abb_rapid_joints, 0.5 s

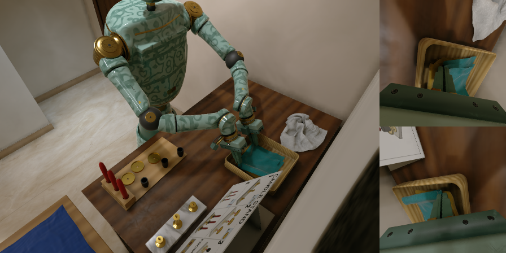R joints 62 10 -68 67 55 -84 -11, 626 -66 43, 45 0 -89, -89 1 -45, 2. L joints 65 11 -73 67 57 -83 -8, 626 66 43, 46 1 -89, 89 1 46, 2. Torso joints 314. Base. Camera 897 -651 897, -48 50 -72, 74 67 -2
T_ROB_R: MoveAbsJ [61.8,10.4,-67.6,66.9,54.6,-84.1,-10.9], vmax, fine, tool0;
T_ROB_R: g_MoveTo 1.7;
T_ROB_L: MoveAbsJ [64.8,11.1,-73.2,66.7,57.2,-82.8,-8.4], vmax, fine, tool0;
T_ROB_L: g_MoveTo 2.5;
Set_torso [313.6];
Set_base [0.0,0.0,0.0];

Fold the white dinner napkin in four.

T_ROB_R: MoveAbsJ [59.9,12.5,-68.7,72.8,49.7,-84.0,-6.6], vmax, fine, tool0;
T_ROB_R: g_MoveTo 17.7;
T_ROB_L: MoveAbsJ [63.3,13.1,-74.2,72.4,52.2,-82.9,-3.8], vmax, fine, tool0;
T_ROB_L: g_MoveTo 17.6;
